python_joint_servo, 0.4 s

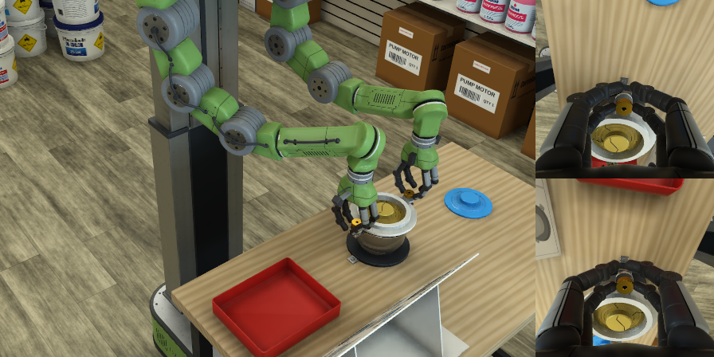R joints -27 15 33 60 128 138 -33, 522 24 976, -1 0 -100, -99 -14 1, 6, tips 18 -13 144, 18 9 144, -18 19 147, -18 -20 146. L joints 7 -6 59 53 130 134 -49, 521 256 977, 0 0 -100, 99 13 0, 7, tips 18 14 144, 18 -9 143, -18 -20 146, -18 18 147. Torso joints 835. Base. Camera 1319 -943 2049, -60 52 -60, 64 77 2
right.servo_j([-0.464, 0.259, 0.572, 1.043, 2.233, 2.402, -0.582])
right.gripper.move(0.006)
right.move_thumb(0.018, -0.013, 0.144)
right.move_index(0.018, 0.009, 0.144)
right.move_middle(-0.018, 0.019, 0.147)
right.move_ring(-0.018, -0.020, 0.146)
left.servo_j([0.130, -0.109, 1.033, 0.922, 2.277, 2.331, -0.860])
left.gripper.move(0.007)
left.move_thumb(0.018, 0.014, 0.144)
left.move_index(0.018, -0.009, 0.143)
left.move_middle(-0.018, -0.020, 0.146)
left.move_ring(-0.018, 0.018, 0.147)
torso.move(0.835)
base.move(0.000, 0.000, 0.000)

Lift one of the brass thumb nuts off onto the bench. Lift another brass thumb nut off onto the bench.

right.servo_j([-0.465, 0.277, 0.634, 0.923, 2.287, 2.321, -1.236])
right.gripper.move(0.000)
right.move_thumb(0.018, 0.000, 0.138)
right.move_index(0.018, -0.010, 0.133)
right.move_middle(-0.018, -0.010, 0.132)
right.move_ring(-0.018, 0.008, 0.133)
left.servo_j([0.117, -0.114, 0.945, 1.065, 2.210, 2.425, -0.198])
left.gripper.move(0.000)
left.move_thumb(0.018, 0.000, 0.138)
left.move_index(0.018, 0.009, 0.134)
left.move_middle(-0.018, 0.009, 0.132)
left.move_ring(-0.018, -0.011, 0.132)
